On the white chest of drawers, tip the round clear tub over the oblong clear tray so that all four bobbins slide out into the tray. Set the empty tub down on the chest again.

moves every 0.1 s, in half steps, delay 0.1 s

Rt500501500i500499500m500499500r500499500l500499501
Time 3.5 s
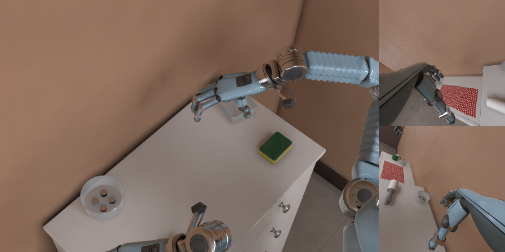C556 R527799470500600500400500497108t516523626i525655627m507655627r489656622l472656603e636775476 L472791359500600500600500502108t516477626i525345627m506345627r489344622l472344603e540780299

R495502496t500508502i500488500m500488500r500488500l501493503
R486506493501498502500t500510502i500488500l500491503
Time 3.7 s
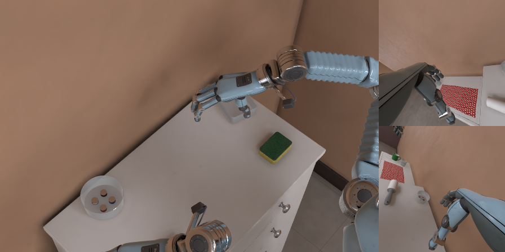C556 R527799469500600500400500497108t516525627i525651628m507651627r489652623l472653605e636775476 L472791359500600500600500502108t516477626i525345627m506345627r489344622l472344603e540780299

R471514488499496503500t500510500i500488500m500488500r500488500l500489501
R457520483498496504500t500512500i500488500m500488500r500488500l500489499
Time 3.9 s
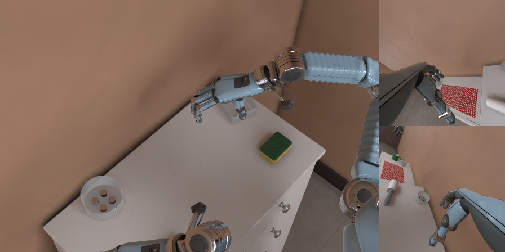C556 R524801468499600500400499496093t516532628i525643627m506643627r489643622l472645607e634775477 L472791359500600500600500502108t516477626i525345627m506345627r489344622l472344603e540780299

R445526479499496506500t500510500i500488500m500488500r500488500l500489499
R435532474500494507500t500508499i500488500m500488500r500488500l500489500
